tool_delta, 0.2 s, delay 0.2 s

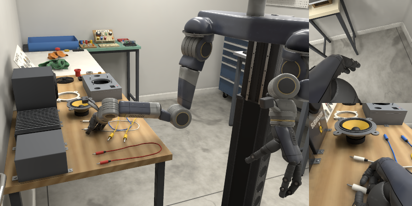R -289 615 1148, -54 84 1, 1 0 100, 6, tips 17 32 107, 18 62 108, 6 43 74, -10 40 66, -21 39 60. L 304 451 617, -44 89 5, -55 -31 77, 96, tips 15 12 123, 21 -106 124, 4 -106 125, -13 -107 122, -28 -104 102. Base. Camera 613, 1 38 93, 100 -3 0

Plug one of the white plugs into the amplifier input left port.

R500500500500500500494t500503500i501492500m500500501r500500500l500500499 L500500500500500500500 B500500500
